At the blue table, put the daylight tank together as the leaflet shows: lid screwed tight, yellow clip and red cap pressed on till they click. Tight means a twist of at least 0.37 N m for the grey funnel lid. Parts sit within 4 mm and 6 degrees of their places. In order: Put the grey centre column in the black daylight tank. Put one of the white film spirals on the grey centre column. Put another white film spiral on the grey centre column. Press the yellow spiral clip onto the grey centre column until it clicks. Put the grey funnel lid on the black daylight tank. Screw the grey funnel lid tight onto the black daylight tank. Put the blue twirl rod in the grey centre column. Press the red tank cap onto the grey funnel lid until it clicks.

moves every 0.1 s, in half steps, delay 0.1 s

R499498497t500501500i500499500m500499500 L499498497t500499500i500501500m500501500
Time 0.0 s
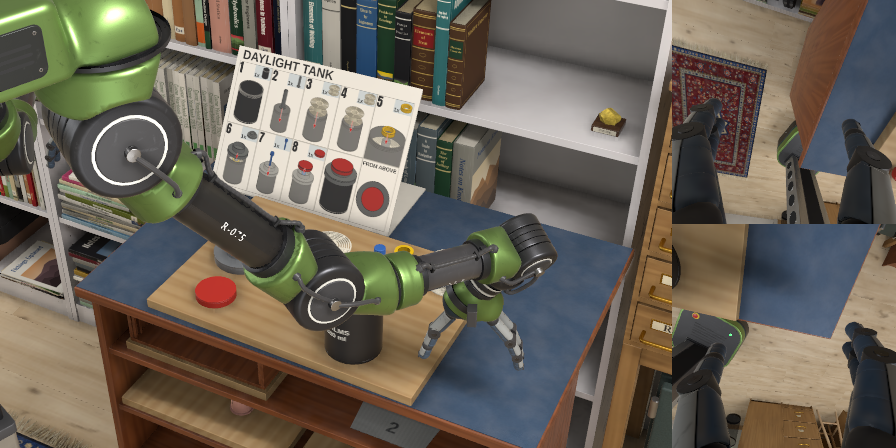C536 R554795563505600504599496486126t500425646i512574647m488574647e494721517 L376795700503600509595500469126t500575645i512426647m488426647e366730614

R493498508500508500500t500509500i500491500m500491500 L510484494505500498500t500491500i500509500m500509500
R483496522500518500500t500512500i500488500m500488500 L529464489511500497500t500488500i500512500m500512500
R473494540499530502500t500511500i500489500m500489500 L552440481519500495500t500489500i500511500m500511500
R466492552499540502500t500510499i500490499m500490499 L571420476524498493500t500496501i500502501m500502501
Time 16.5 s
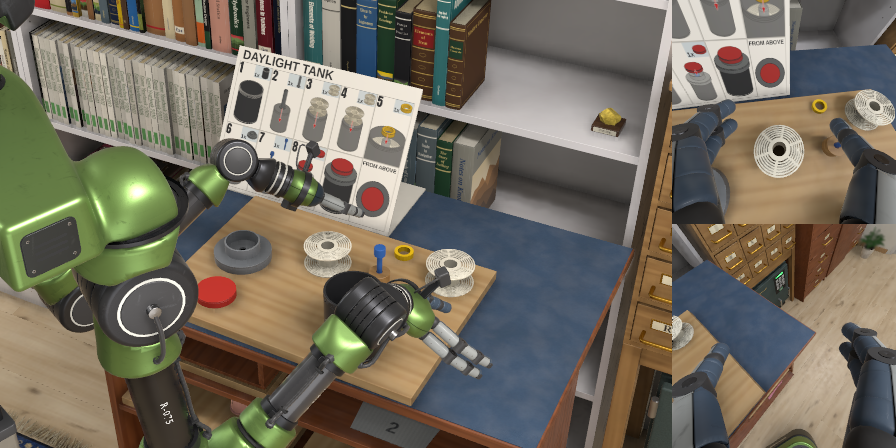C536 R548782556572566522529500404124t500429645i512570646m488570647e450794493 L499791659550563558575500434104t500561645i512440646m488440646e394790590

R498552499e500552500 L498552499e502552501
R498550499e502552501 L498550499e502552501
R498544499e505552503 L498544499e503552504
R498532499e509548505 L498532499e504546505
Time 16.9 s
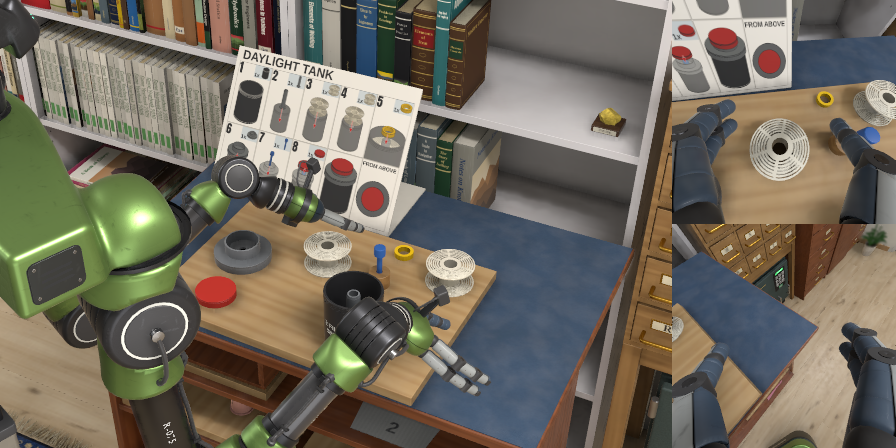C536 R548790556572566522529500404124t500429645i512570646m488570647e450803493 L499799659550564558575500434104t500561645i512440646m488440646e394799590

R498520499e507534504 L498520499e504532505
hold
hold
hold
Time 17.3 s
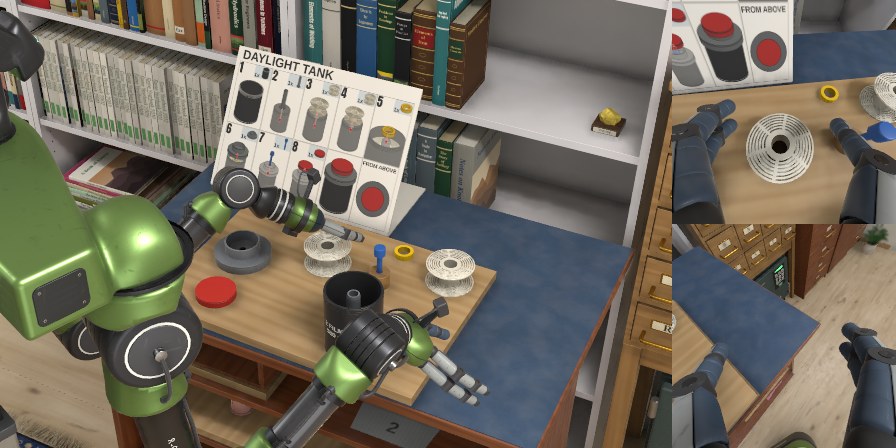C536 R548794556572566522529500404124t500429645i512570646m488570647e451807494 L499803660550563559575500434104t500561645i512440646m488440646e394803591

L498504499
L498524499
L498546499
L497564501
R498500499 L497566501
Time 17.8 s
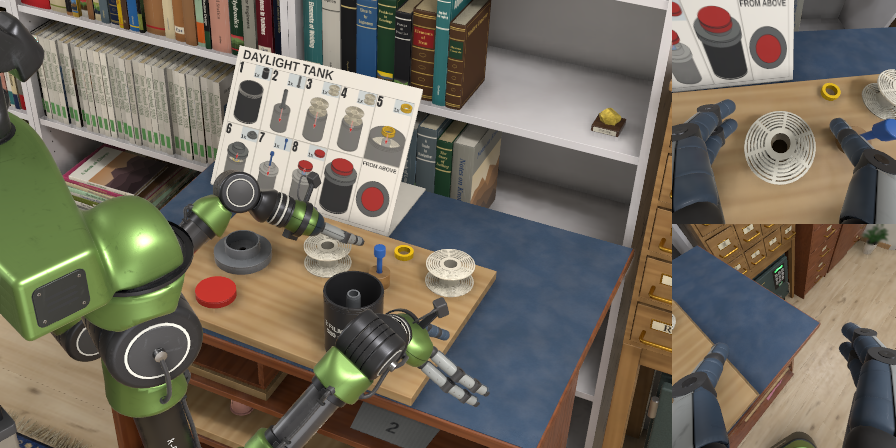C536 R548794556572566522529500404124t500429645i512570646m488570647e451807494 L499808659550564558575501434104t500561645i512440646m488440646e393804589

L497548501
hold
hold
hold
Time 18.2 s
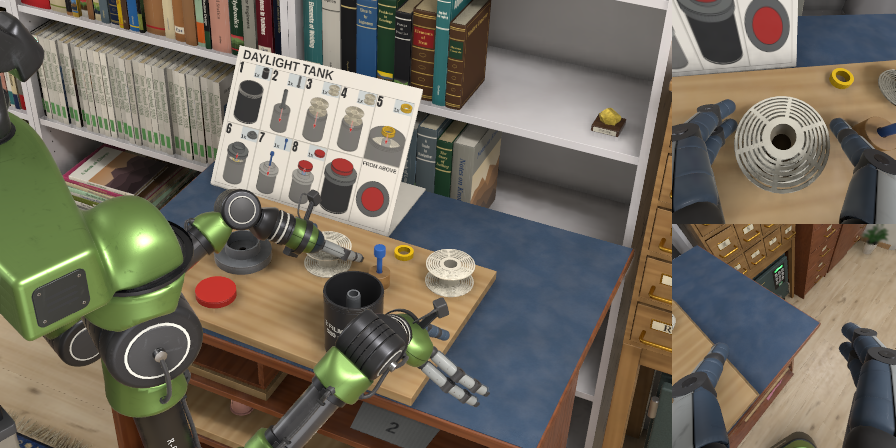C536 R548794556572566522529500404124t500429645i512570646m488570647e451807494 L499815660550564558575500434104t500561645i512440646m488440646e391804588

hold
Lt500495500i500506500m500506500
hold
Lt500495500
Lt500495500i500506500m500506500
Lt500495500i500506500m500506500
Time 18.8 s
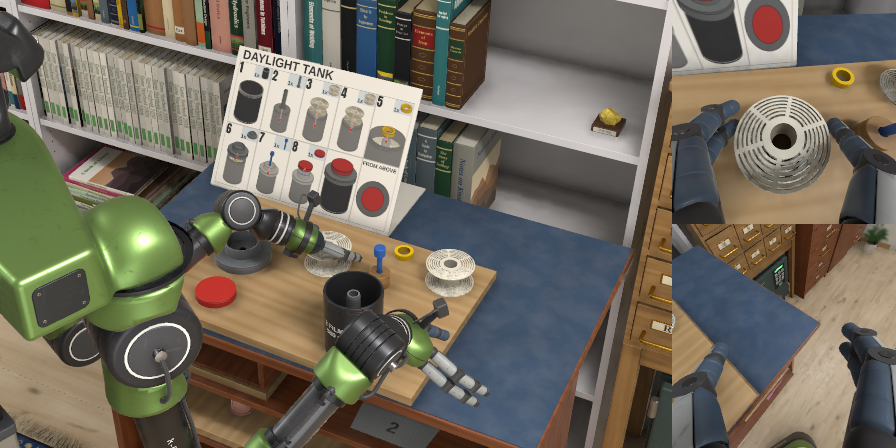C536 R548794556572566522529500404124t500429645i512570646m488570647e451807494 L499815660550564558575501434094t500556645i512445646m488445646e391804588

Lt500495500i500506500m500506500
Lt500495500i500506500m500506500
Lt500495500i500506500m500506500
Lt500495500i500505500m500505500
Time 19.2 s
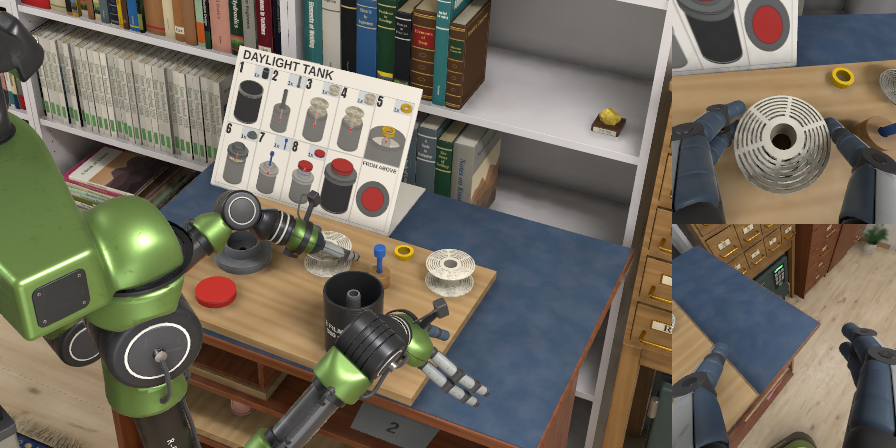C536 R548794556572566522529500404124t500429645i512570646m488570647e451807494 L499815660550564558575500434081t500550645i512453646m488453646e391804588

Lt500499500i500506500m500505500
Li500500501m500505500
Li500499500m500505500
Lm500505500
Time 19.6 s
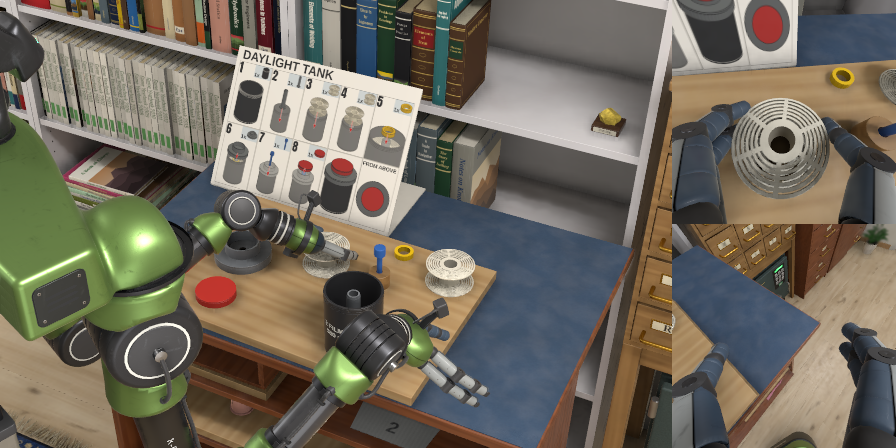C536 R548794556572566522529500404124t500429645i512570646m488570647e451807494 L499815660550564558575501434075t500548645i512456647m488458646e391804588

Lt500498500i500501500m500501500
Lt500494500i500504500m500502500
Lt500491500i500506500m500503500
L498480499m500504500
L498450499t500493500i500506500m500507500
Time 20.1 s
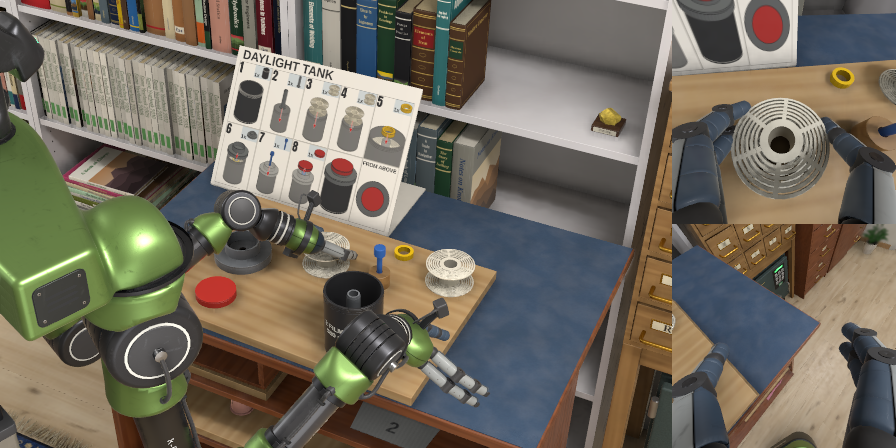C536 R548794556572566522529500404124t500429645i512570646m488570647e451807494 L498815660550564558575501434071t500545645i512457647m488460646e391804588

L500412500
L499384497
L501368489500502500500t500493500
L503364474500504500500
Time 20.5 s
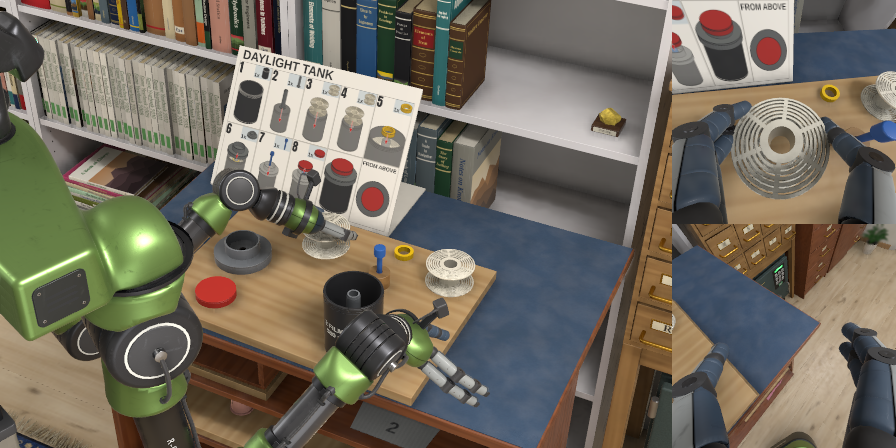C536 R548794556572566522529500404124t500429645i512570646m488570647e451807494 L499798659551563558575500434070t500545645i512457647m488461646e396802592

L509380448500510500500
L516410415500516500500
L522446386500522500500
L525474370500526500500
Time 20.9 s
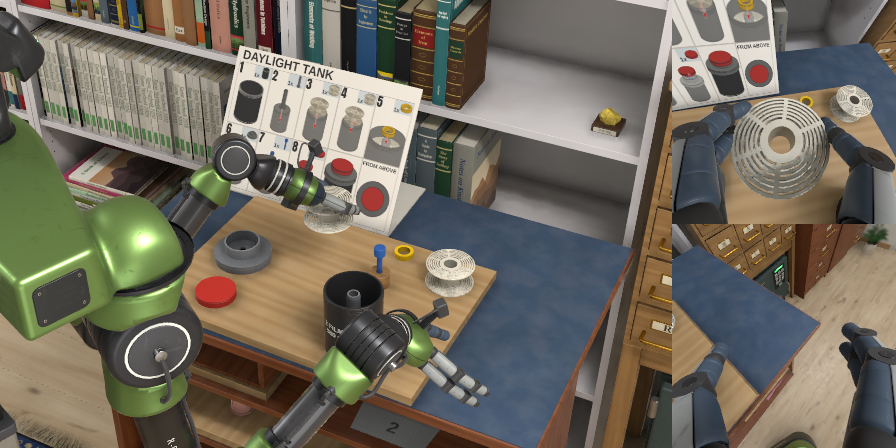C536 R548794556572566522529500404124t500429645i512570646m488570647e451807494 L501782647555563554570501428070t500545645i512457647m488461646e402800593

L526492363500528500500
L527500362498528499500
L527502362498528499500
L527502362498528499500
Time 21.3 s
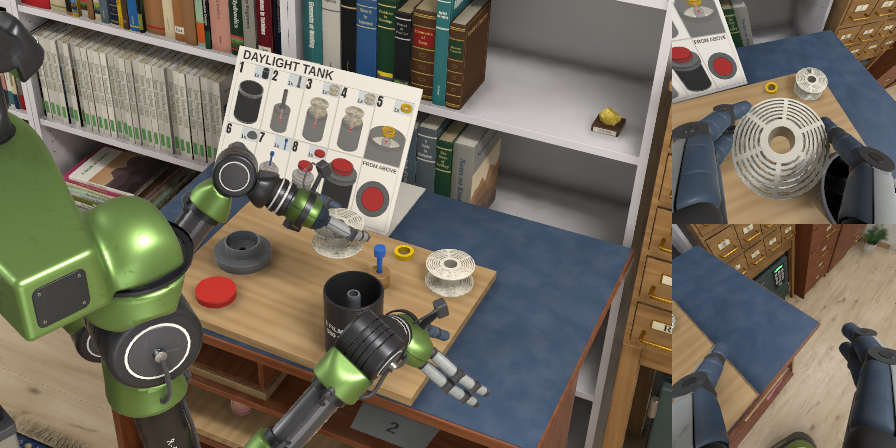C536 R548794556572566522529500404124t500429645i512570646m488570647e451807494 L506781627562563546559500419070t500545645i512457647m488461646e401801588

L525500370500528500500
L522502382500526500500
L516500410500520500500
L509500448
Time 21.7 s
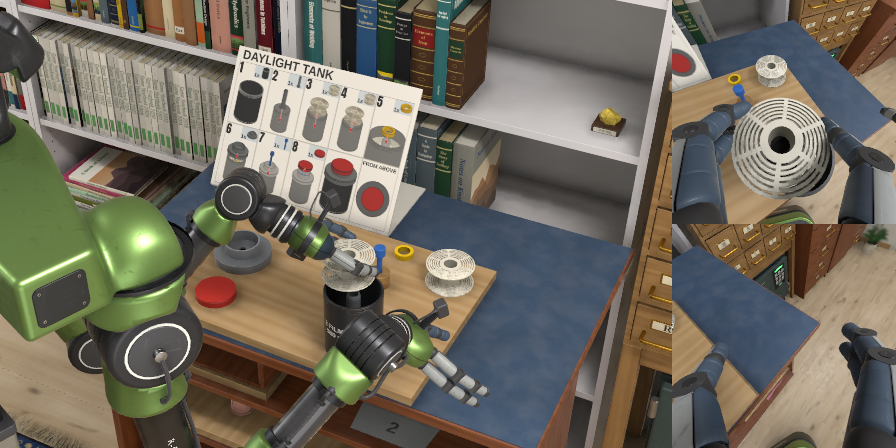C536 R549794556572566522529500404124t500429645i512570646m488570647e451807494 L510781605568563536546501411070t500545645i512457647m488461646e401802582

hold
hold
hold
hold
L500510500
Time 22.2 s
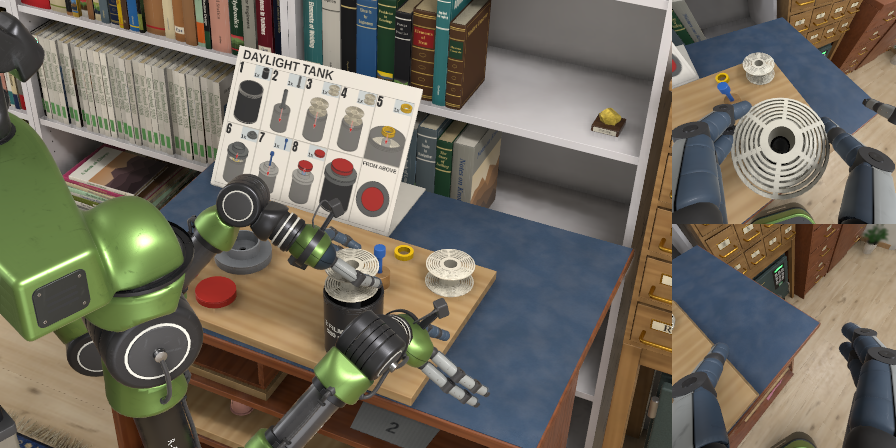C536 R549794556572566522529500404124t500429645i512570646m488570647e451807494 L511781601570563534543500410070t500545645i512457647m488461646e402802581

L503522502
L503532502
L501530503
L497520501
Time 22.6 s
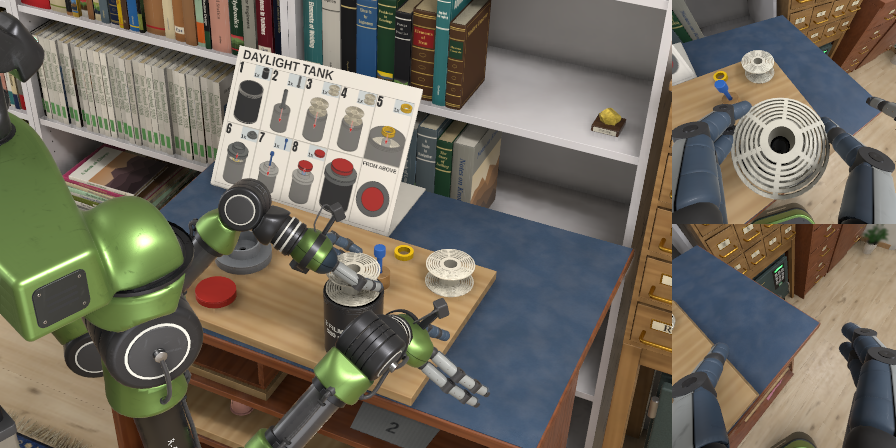C536 R549794556572566522529500404124t500429645i512570646m488570647e451807494 L512784601570563534543500410070t500545645i512457647m488461646e400803580

hold
hold
hold
Lt500495500i500504500m500504500
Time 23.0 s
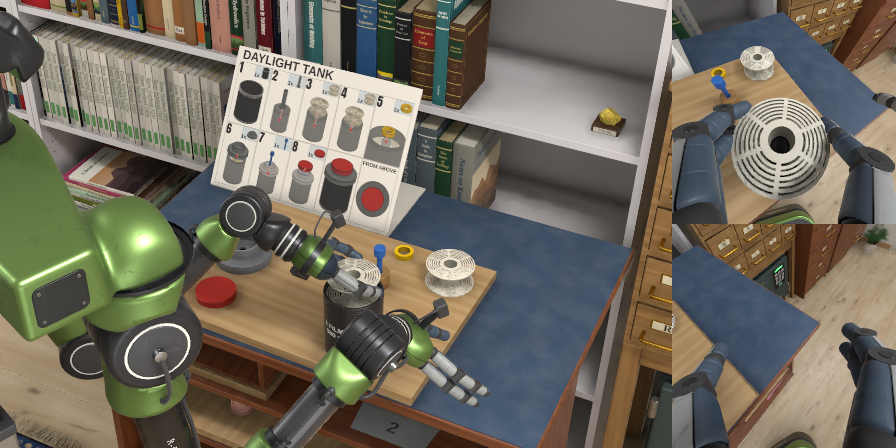C536 R549794556572566522529500404124t500429645i512570646m488570647e451807494 L512787601570563534543500410071t500546645i512457647m488460646e399803580

Lt500498500i500501500m500502500
Lt500501500i500499500m500499500
Lt500502500i500498500m500498500
Lt500503500i500497500m500497500
Lt500504500i500495500m500496500
Lt500512500i500488500m500484500
Li500488500m500484500
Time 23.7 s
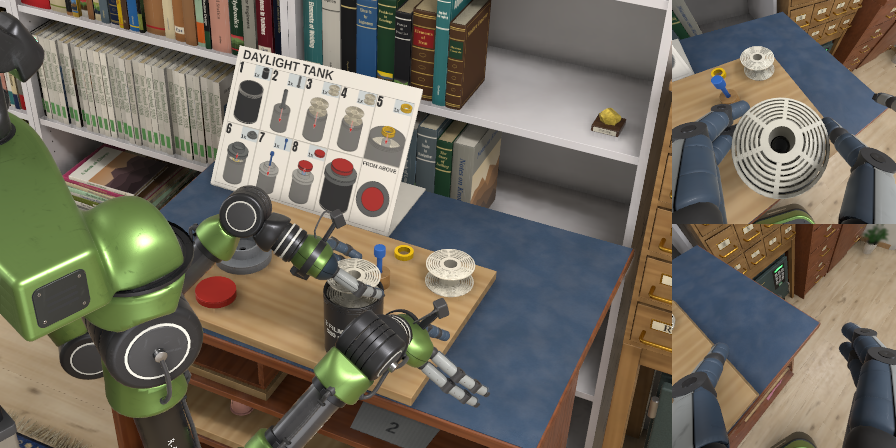C536 R549794556572566522529500404124t500429645i512570646m488570647e451807494 L512787601570563534543500410079t500550645i512453647m488456646e399803580

hold
Lt500502500m500495500
Lm500499500
hold
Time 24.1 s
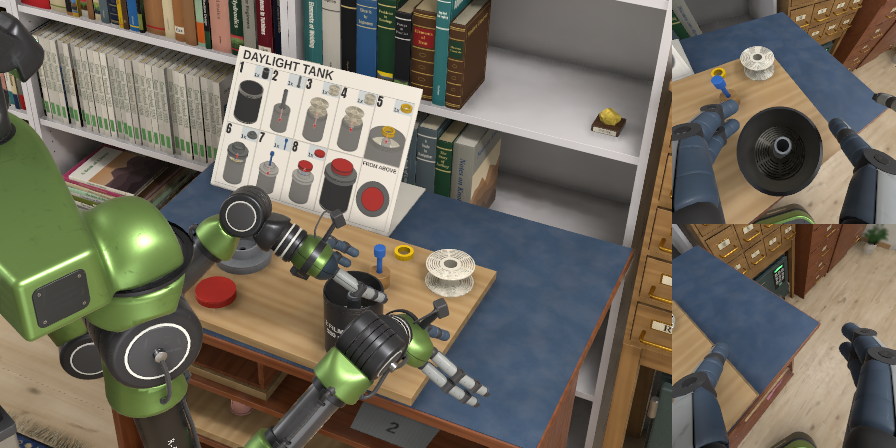C536 R549794556572566522529500404124t500429645i512570646m488570647e451807494 L512787601570563534543500410101t500559645i512443647m488442647e399803580

hold
hold
L506482506t500502500i500498500m500498500
L516472516500498500500
L541484541500494500500
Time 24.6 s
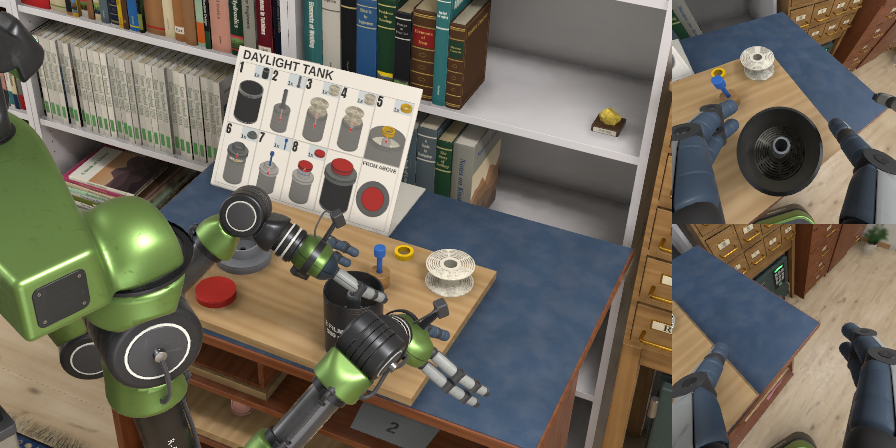C536 R548794556572566522529500404124t500429645i512570646m488570647e451807494 L513786602570563534543500410102t500560645i512442647m488441647e401802581

L562510565501492498500
L579532581501490498500
L586540585501490498500
L586542587501490498500
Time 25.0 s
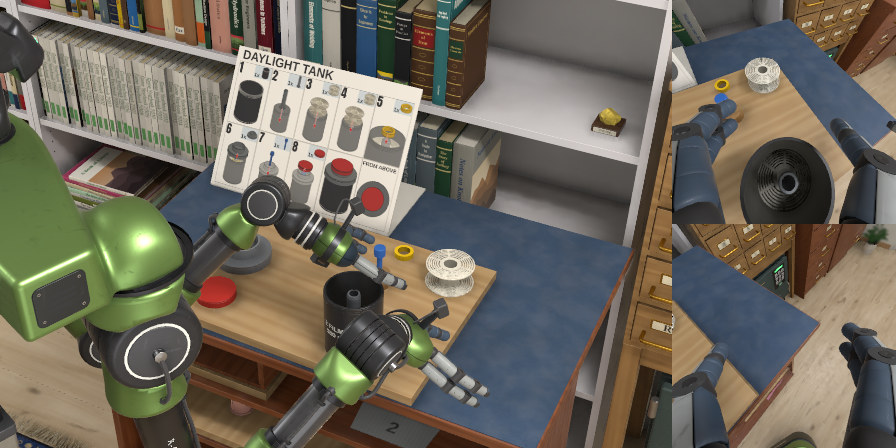C536 R549794556572566522529500404124t500429645i512570646m488570647e451807494 L521786610568563536547500412104t500561645i512441647m488440647e407800584

L586542585501490498500
L585542586501490498500
L585542586501488498500
L586542587502488497500
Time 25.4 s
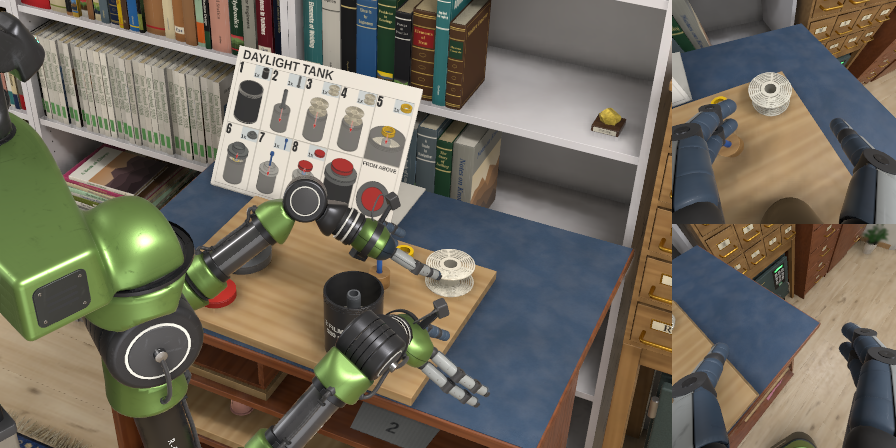C536 R549794556572566522529500404124t500429645i512570646m488570647e451807494 L538795627566563541553500415104t500561645i512441647m488440647e419792591

L585542586502490497500
L576538577502490497500
L564532566501492498500
L539520540
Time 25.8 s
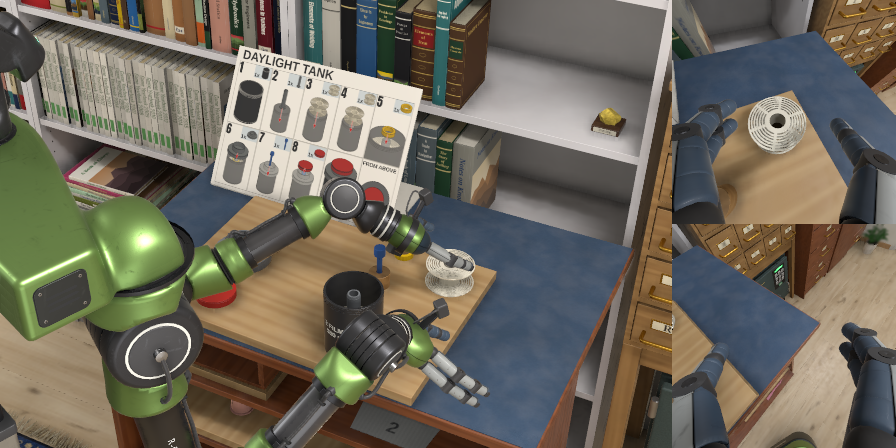C536 R549794556572566522529500404124t500429645i512570646m488570647e451807494 L553802641564562546558500418104t500561645i512441647m488440647e429783597

L518508521
hold
hold
hold
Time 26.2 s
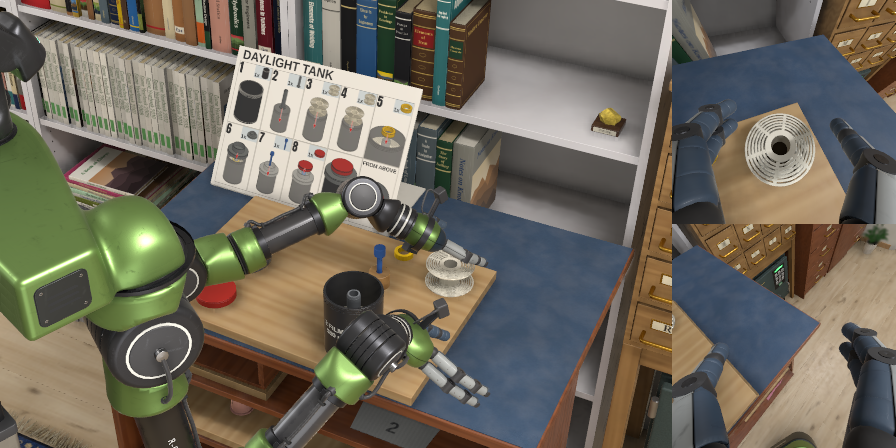C536 R549794556572566522529500404124t500429645i512570646m488570647e451807494 L556804645563562547559500419104t500561645i512441647m488440647e432780599

hold
L498520499
L498542499
L498560499
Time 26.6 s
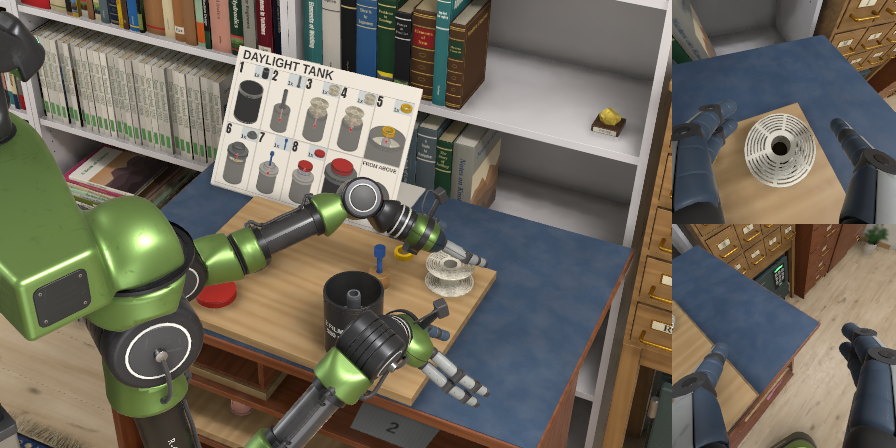C536 R549794556572566522529500404124t500429645i512570646m488570647e451807494 L557807645563562546559500419104t500561645i512441647m488440647e432780599

L498560499
L497542498
L496522500
hold
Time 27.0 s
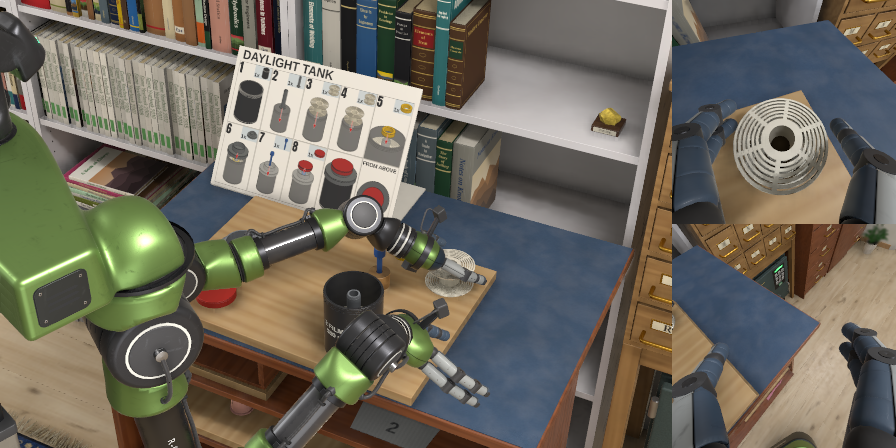C536 R549794556572566522529500404124t500429645i512570646m488570647e451807494 L557815645563562547559500419104t500561645i512441647m488440647e431781599

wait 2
Lt500496500i500503500m500504500
Lt500495500i500504500m500505500
Lt500495500m500505500
Lt500495500i500504500m500505500
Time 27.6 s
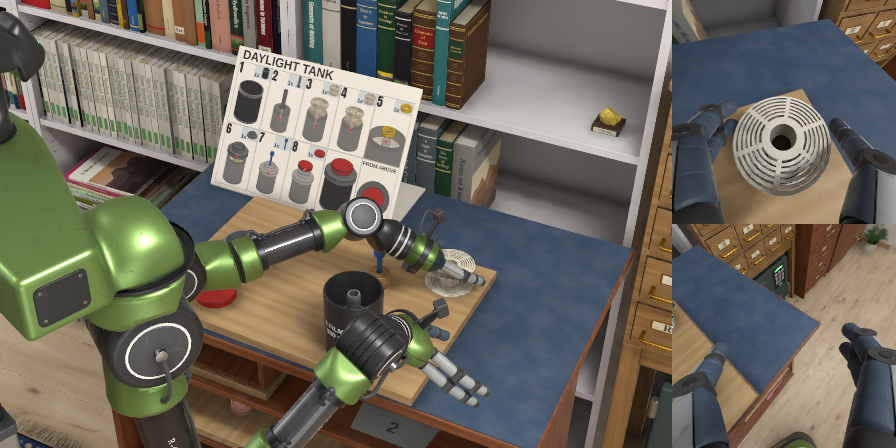C536 R549794556572566522529500404124t500429645i512570646m488570647e451807494 L556815645563562547559500419097t500557645i512443647m488444647e431781599

Lt500495500i500504500m500505500
Lt500495500i500504500m500505500
Lt500495500i500504500m500505500
Lt500495500i500504500m500505500
